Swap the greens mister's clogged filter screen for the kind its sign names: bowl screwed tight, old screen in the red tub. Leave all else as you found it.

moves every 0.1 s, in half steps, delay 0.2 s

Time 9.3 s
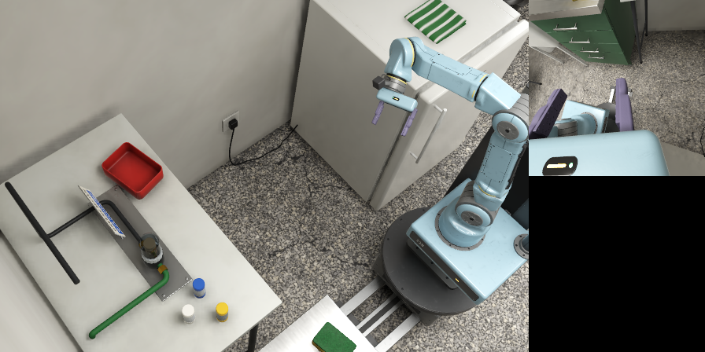C562 R591838474463554425415512551072e670805459

hold
R500496500
R500488500e500488500
R500476500e500474500
R500466500e500462500
R500458500e500458500
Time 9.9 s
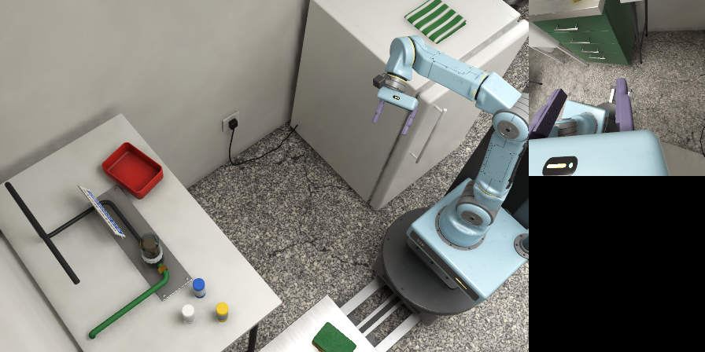C562 R591836474463554425415512551072e670804459

R500448500e500456500
R500448500e500458500
R500454500e500458500
R500460500e500458500
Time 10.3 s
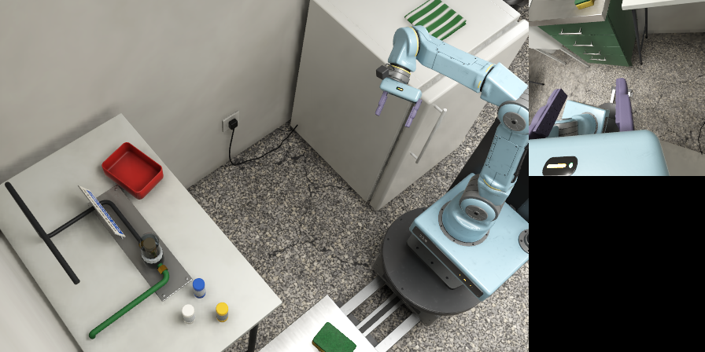C562 R591826474463554425415512551072e670796459

R500458500e500458500
R500458500e500458500
R500456500e500458500
R500460500e500458500
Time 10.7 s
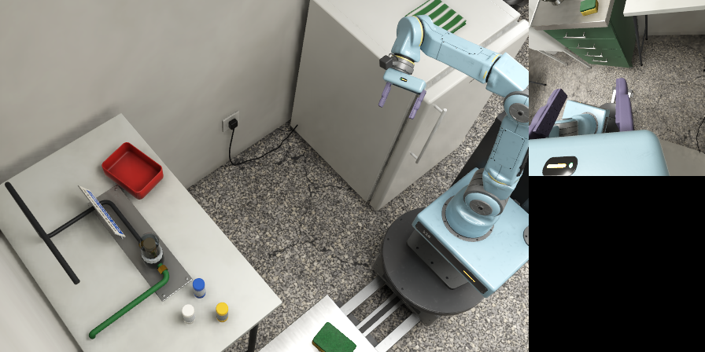C562 R591817474463554425415512551072e670787459

R500462500e500460500
R500460500e500458500
R500458500e500458500
R500458500e500458500
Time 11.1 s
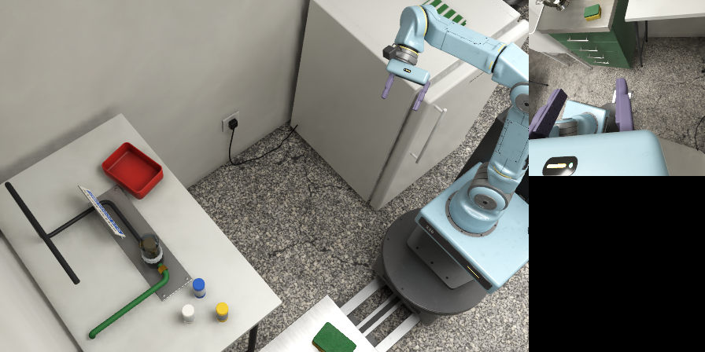C562 R591808474463554425415512551072e670777459

R500460500e500458500
R500460500e500458500
R500458500e500458500
R500466500e500460500
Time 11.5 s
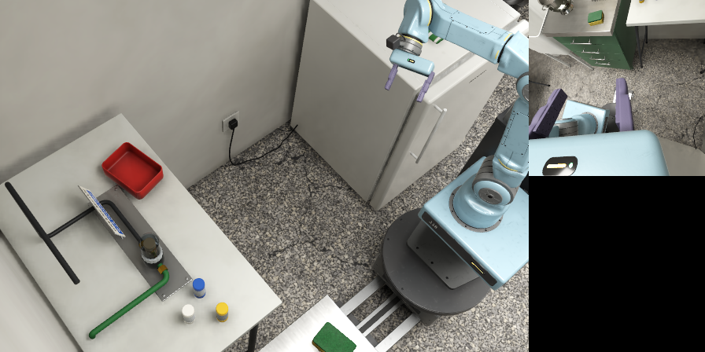C562 R591799474463554425415512551072e670768459

R500476500e499464502
R500488500e499480502
hold
R500500500
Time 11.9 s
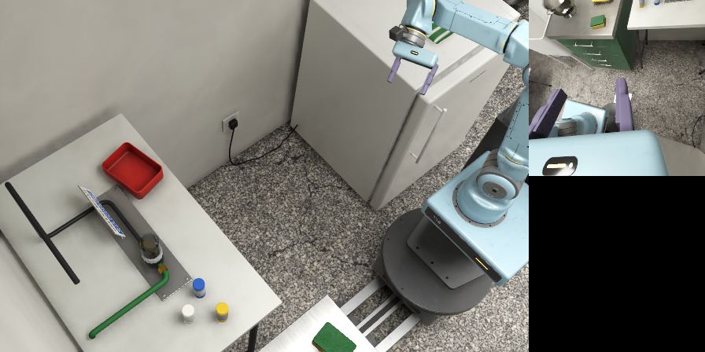C562 R591792474463554425415512551072e670760459

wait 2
B501500498
B506500491
B514500478
B523500464
B532501451
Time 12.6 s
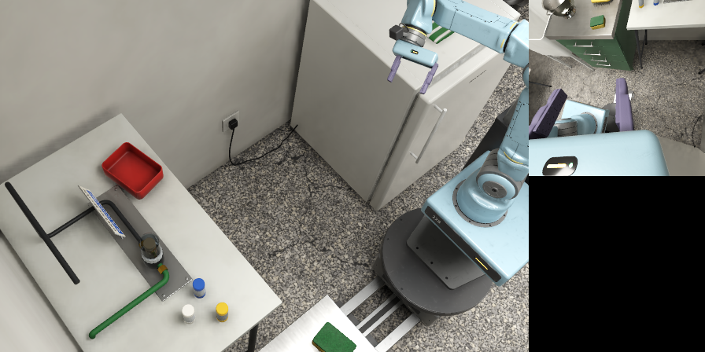C562 R590792475462554425415512552072e669759459

B538503441
B543505433
B546507427
B548509425
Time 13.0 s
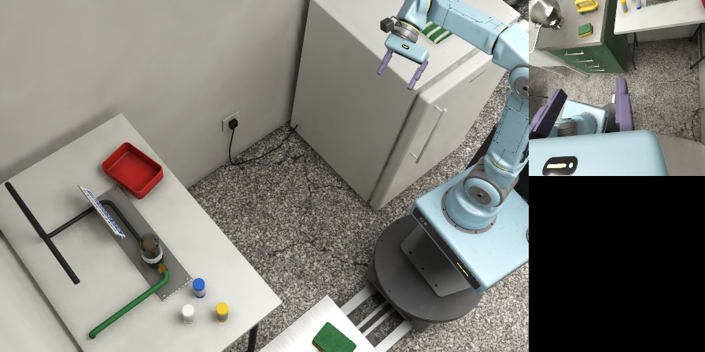C562 R584792480452554431423512563072e660759454

B546512427
B542514431
B537515438
B531514446
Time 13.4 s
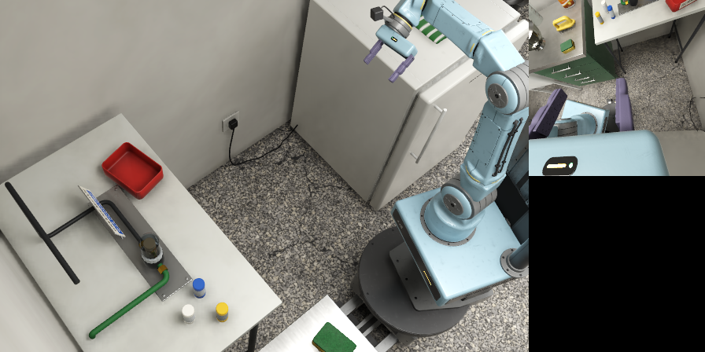C562 R576792489438554443439513578072e645759446

B524512457
B516509471
B508505485
hold
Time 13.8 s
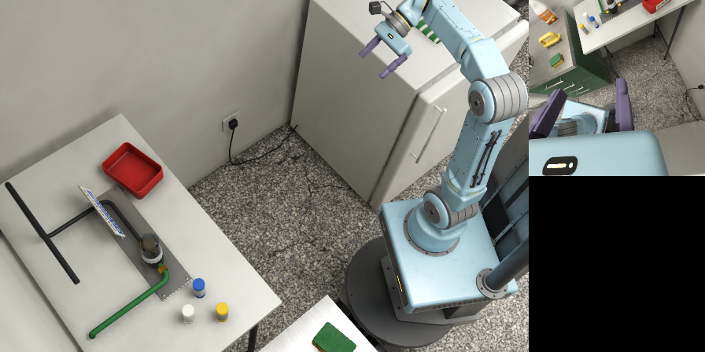C562 R574792493430554454453512587072e635759439

hold
hold
hold
hold
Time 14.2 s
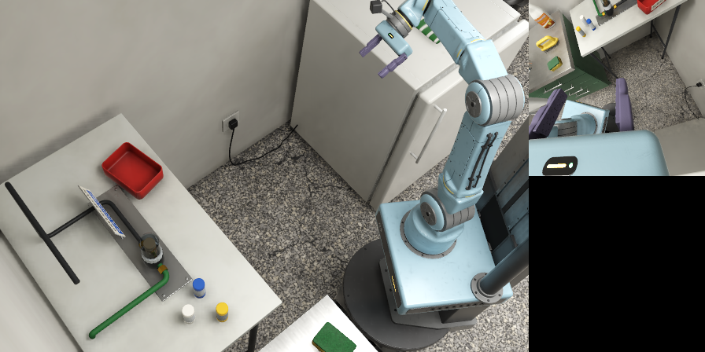C562 R574792494428554456455512589072e633759438

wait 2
R496500500
R490502501502498501500
R482504504504498502500
R475506505505498503500
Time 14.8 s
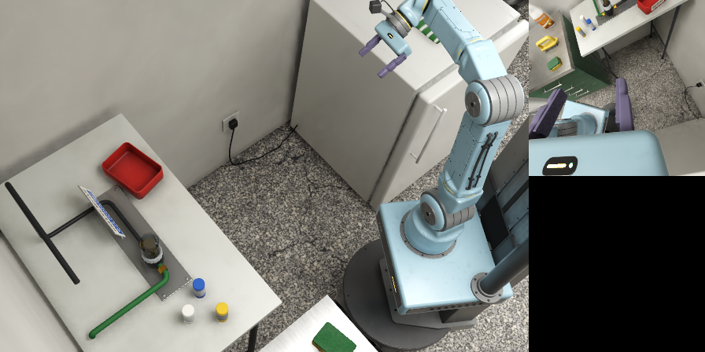C562 R574792493428554456455512588072e633759438

R469508503507498504500
R460508506509496505500
R453508506509496505500
R444510506511496506500
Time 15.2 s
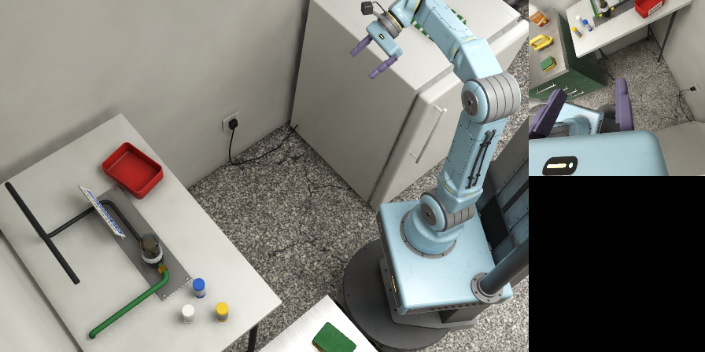C562 R568793494428554457453507588072e632759440

R436512504511496508500
R430512503510496510500
R422512501510498510500
R417510498510498510500
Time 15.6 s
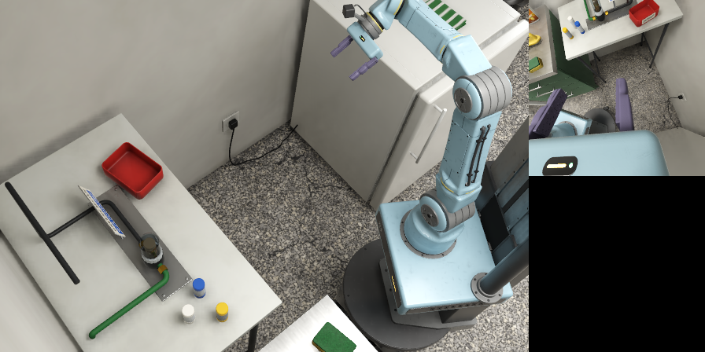C562 R553796496426554459449497586072e627761444

R410510494511498513500
R405512491511500513500
R398512486508502514500
R392510480508504514500
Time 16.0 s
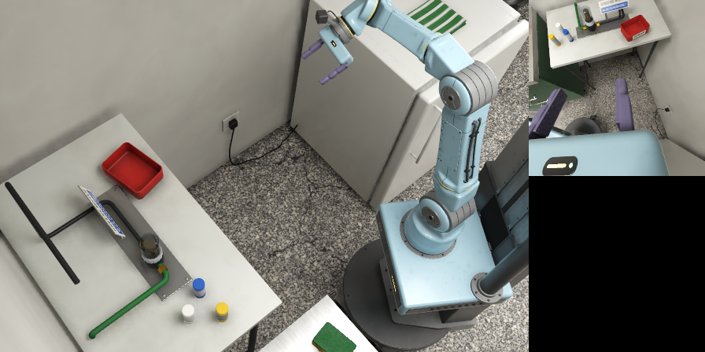C562 R536798495423551461449487585072e622762447

R390510477508506515500
R391510470506506515500e462514516
R391510466504508514500
R389512460500510513500
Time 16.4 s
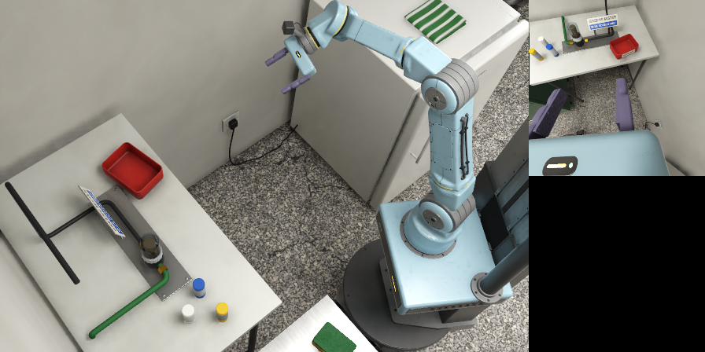C562 R513801490417545466453477585072e613764450

R390514451498510512500
R393516449498512512500
R402518447497514510500e453520499
R405520439493514508500e453522499
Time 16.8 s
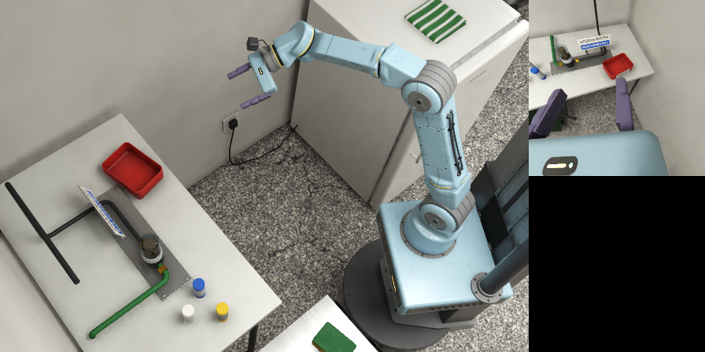C562 R489804481411537472461473588072e603768452

R409526437491516504500e451522494
R416528432492516502500e449522488
R425532429491516500500e451522485
R432536429490516497500e451524480
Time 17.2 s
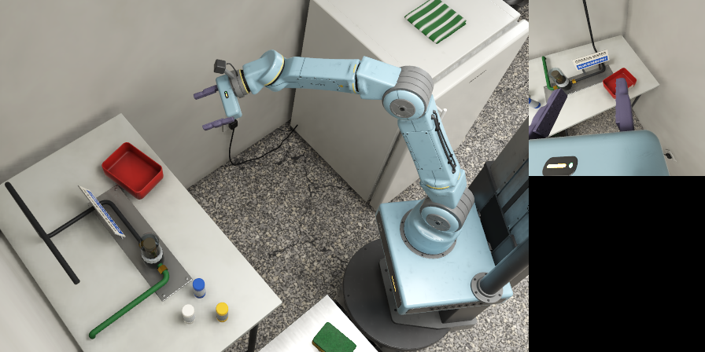C562 R469808468407531480472476593072e592773451

R442542427489516494500e454524480
R450544425488516493500e457524479
R455546423489516492500e459524475
R463550425491514488500e461524475
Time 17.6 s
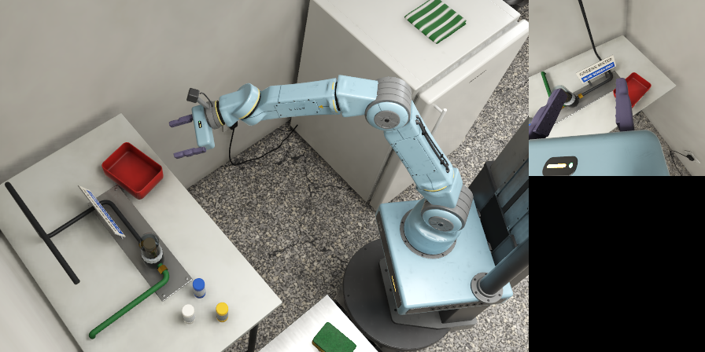C562 R455817452406533489483484597072e582778447

R470552425492512486500e464524474
R477550429492512486500e467522473
R486552426492512485500e468522471
R491550429494510485500
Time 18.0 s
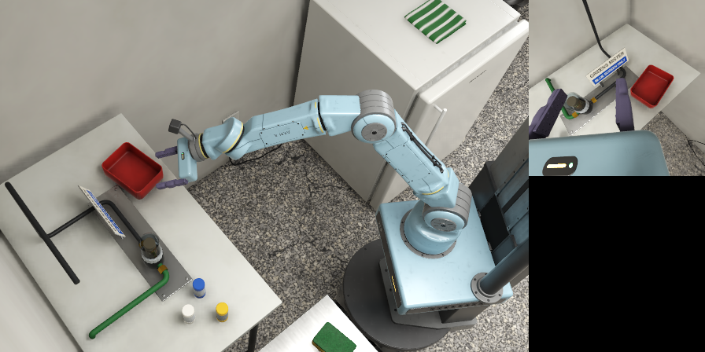C562 R447829434409542497493493600072e571784440

R496544436494510485500
R500546441494508485500
R502540446496506486500
R503536452498506487500
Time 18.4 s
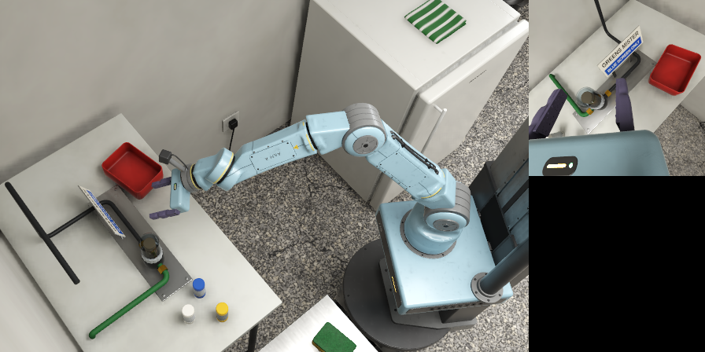C562 R446839420414551501500498600072e566789434

R505532457497504489500
R507528463499504490500
R506522472498504492500
R506518476499502493500
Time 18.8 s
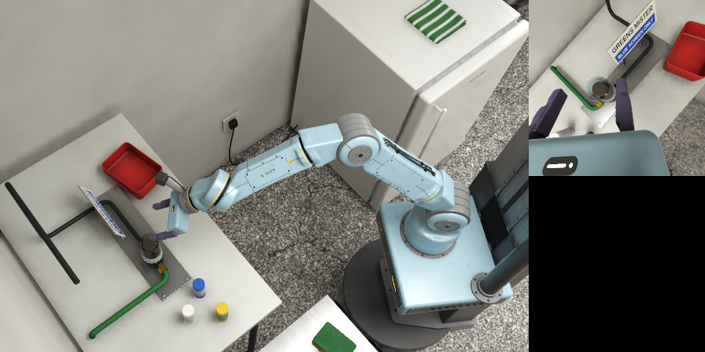C562 R447846411419559503504499600072e563791430

R503510486
R502504492499500497500
R502502496
hold
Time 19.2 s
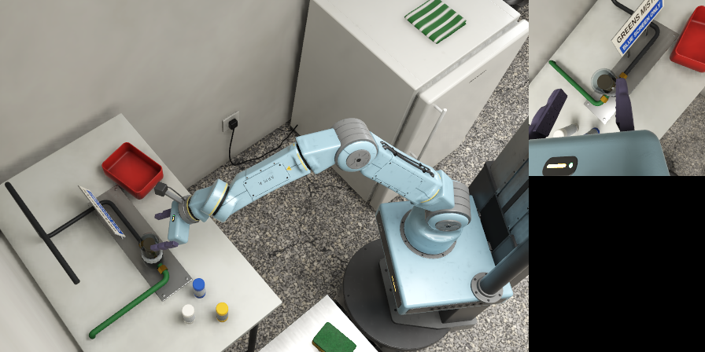C562 R448849407421561504504500600072e562792428

hold
hold
R493510501
R483524502
R469548503
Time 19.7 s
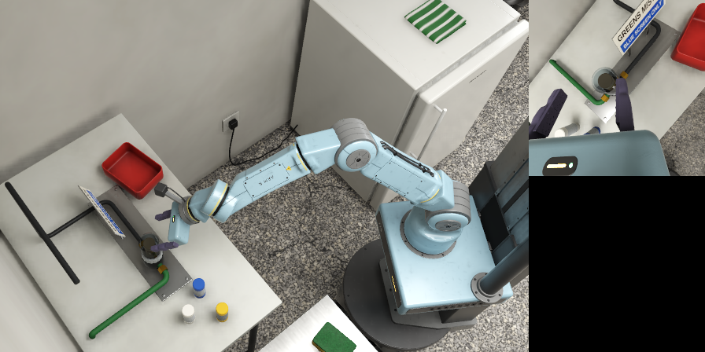C562 R448849407421562504505500600072e562792428

R461562504500498500500
R463566501
R470564500
R480556496
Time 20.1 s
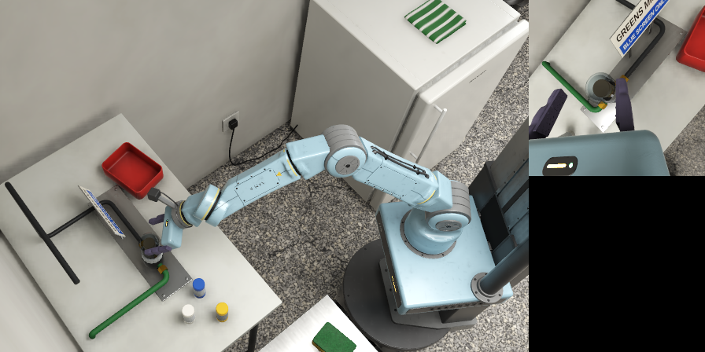C562 R442858407421562503504500600072e556800428

R487550495499498502500
R494536494
R499522490
hold
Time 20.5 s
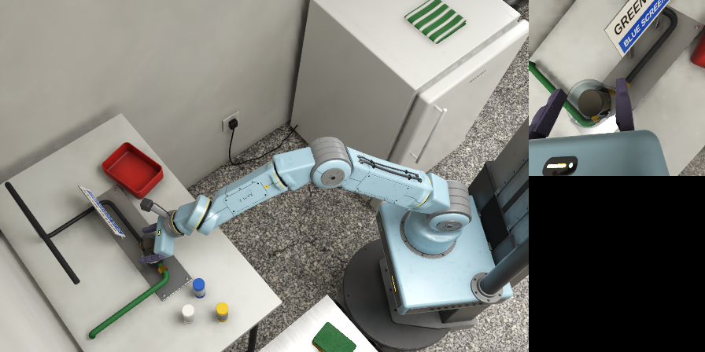C562 R437870407421562502503500600072e550808425

R501502498
hold
R499500497500500500460
R499500497500500500460
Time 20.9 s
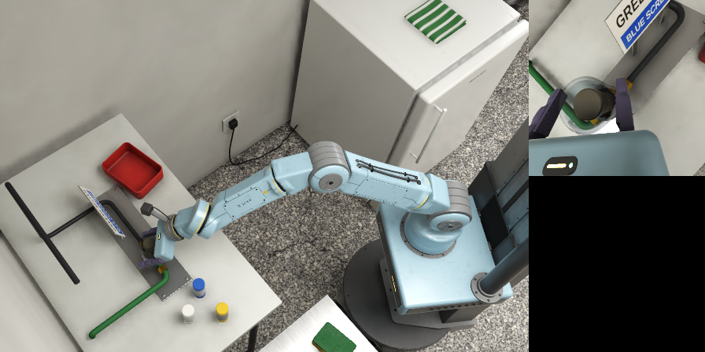C562 R437873406421561502503500600072e549810423

R499500497500500500460
R499500497500500500460
R499500497500500500460
R501500498500500500490
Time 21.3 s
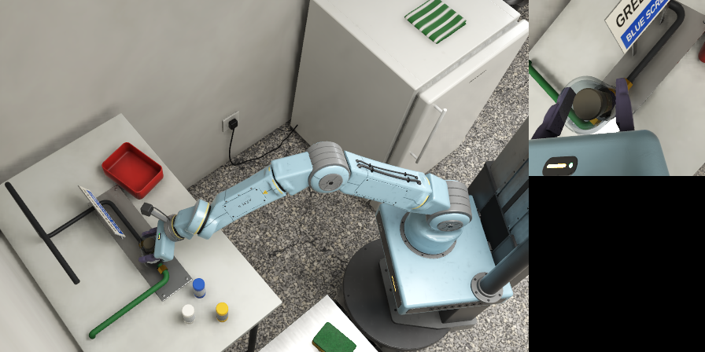C562 R437873406421561502503500600054e549810423

R500500500500500500490
R500500500500500500490
hold
hold
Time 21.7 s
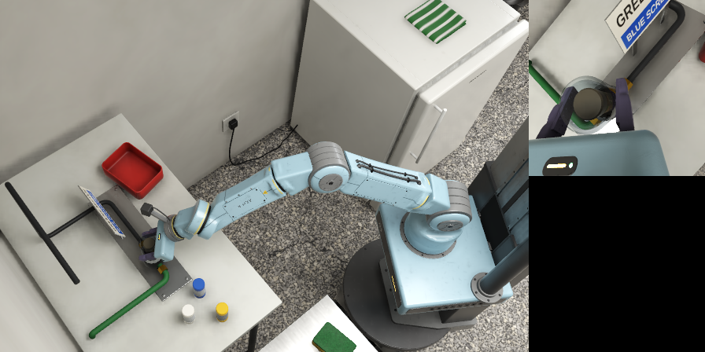C562 R437873406421561502503500600054e549810423

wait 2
R499500497500492500500
R497500496500484500500
R497500494500478500500
R497500494501474498500
R496500491501468498500
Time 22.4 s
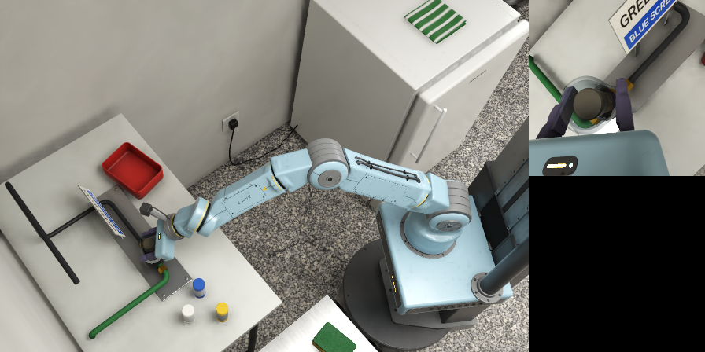C562 R437873405421561497496500600054e549810426

R495500488500462500500
R495498488500460500500
R495496488500458500500
R496494486499458502500
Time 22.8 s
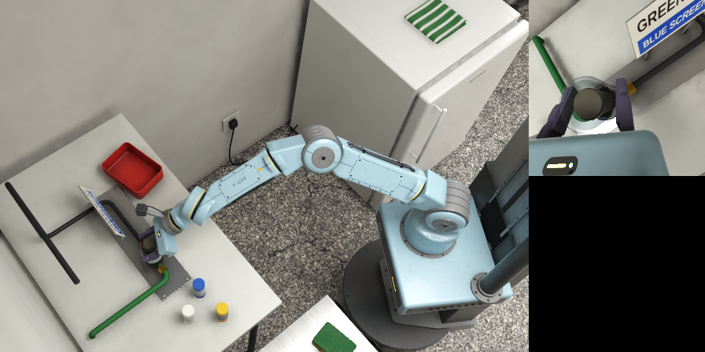C562 R435873404424562479474500596054e547817440

R496492486499454502500
R495488484499450502500
R497486485496452503500
R498486487495462504500
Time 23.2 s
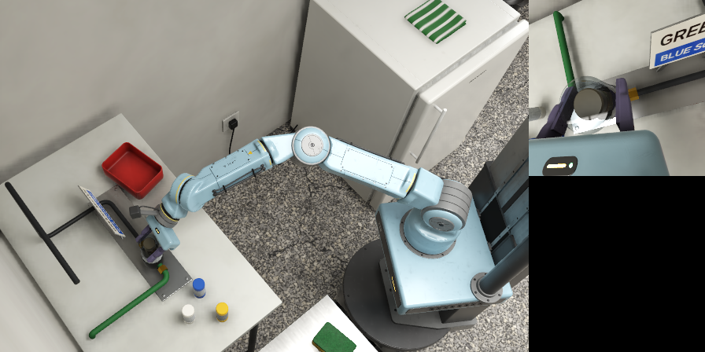C562 R434873401438563454440500580054e542840453

R500486491496474503500
hold
hold
R502486501497500501500
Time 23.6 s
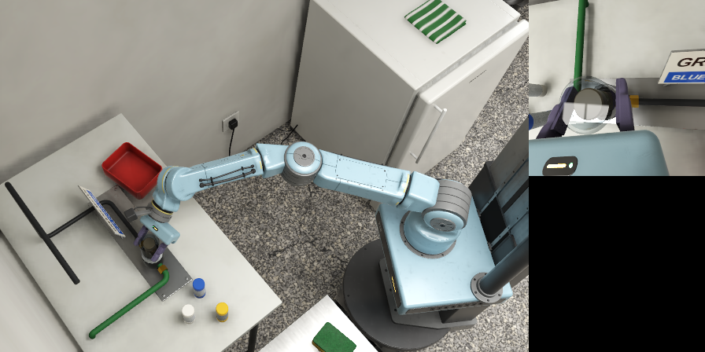C562 R433873399448563442425499566054e539847447

hold
R502486501
R502488501497500501513
R502490501
R500492504497506501500
R498508508498518499500
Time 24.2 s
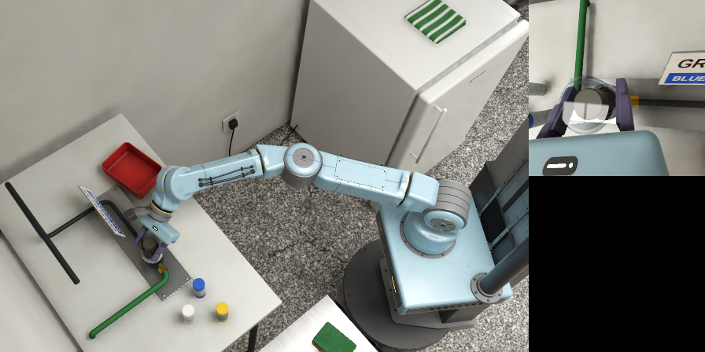C562 R433873399448562441425499566054e539848446

R500510513500530500500
R502508517501544498500
R507504517501550498500
R508502515502546501500
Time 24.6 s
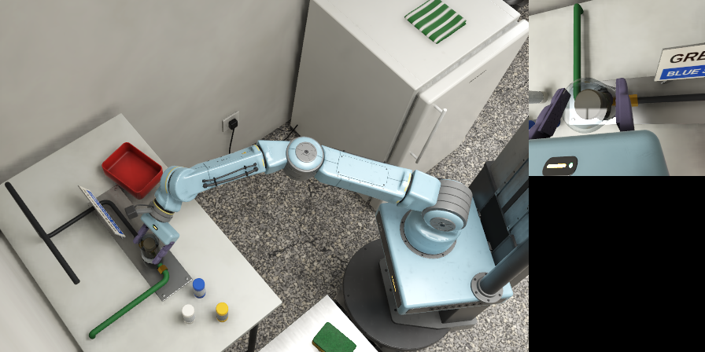C562 R433872401441561447433500575067e541844451

R508502514500542500500
R509502509500540500500
R510500507500540500500
R509500509500540500500
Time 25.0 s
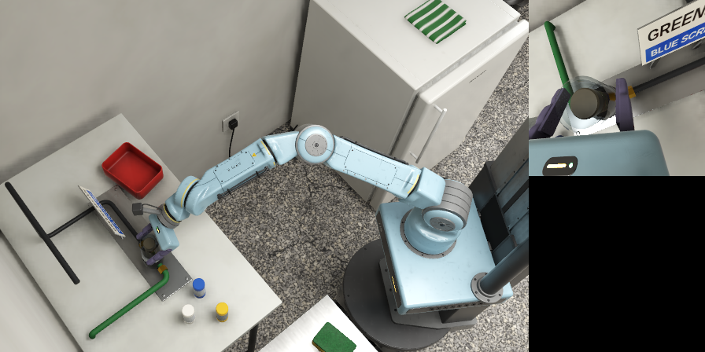C562 R434873404427562470462500592067e545827450

R510500510500542500500
R513498509500544500500
R514498508500548500500
R514500508500552500500
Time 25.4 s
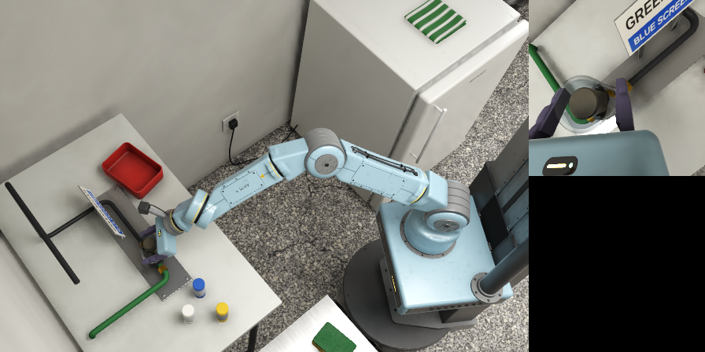C562 R437873406421561492490500600067e549812432

R516502504501556498500
R519502503503558499500
R521502500503556499500
R520502497500556500500
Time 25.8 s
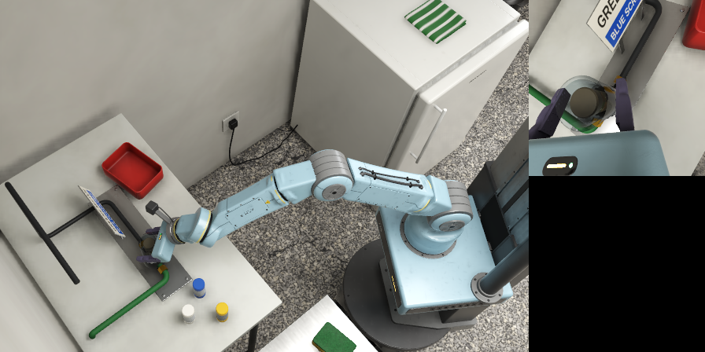C562 R440873408424562521527501596067e550809415

R518504496500556500500
R515506492501556498500
R513504489501550498500
R508504489501538498500
